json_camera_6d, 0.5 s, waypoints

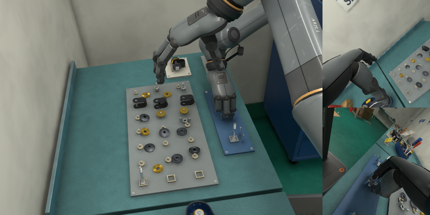R 207 10 1055, 8 79 61, 13 60 -79, 17, tips 17 30 124, 25 63 124, 6 63 124, -13 40 67. L 59 -82 665, 9 74 66, 100 -6 -7, 96, tips 17 13 122, 29 -106 123, 6 -107 125, -18 -107 121. Camera 753, -8 -74 -66
{"right": {"position": [0.207, 0.010, 1.055], "rotation": [0.988, -0.146, 0.051, 0.130, 0.602, -0.788], "gripper": 0.017, "thumb": [0.017, 0.030, 0.124], "index": [0.025, 0.063, 0.124], "middle": [0.006, 0.063, 0.124], "ring": [-0.013, 0.040, 0.067]}, "left": {"position": [0.059, -0.082, 0.665], "rotation": [0.012, -0.666, 0.745, 0.996, -0.055, -0.066], "gripper": 0.096, "thumb": [0.017, 0.013, 0.122], "index": [0.029, -0.106, 0.123], "middle": [0.006, -0.107, 0.125], "ring": [-0.018, -0.107, 0.121]}}

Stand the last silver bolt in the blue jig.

{"right": {"position": [0.192, -0.009, 1.035], "rotation": [0.990, -0.136, 0.031, 0.108, 0.610, -0.785], "gripper": 0.017, "thumb": [0.017, 0.030, 0.124], "index": [0.025, 0.063, 0.124], "middle": [0.006, 0.064, 0.125], "ring": [-0.013, 0.040, 0.067]}, "left": {"position": [0.059, -0.082, 0.665], "rotation": [0.012, -0.666, 0.745, 0.996, -0.055, -0.066], "gripper": 0.096, "thumb": [0.017, 0.013, 0.122], "index": [0.029, -0.106, 0.123], "middle": [0.006, -0.107, 0.125], "ring": [-0.018, -0.107, 0.121]}}
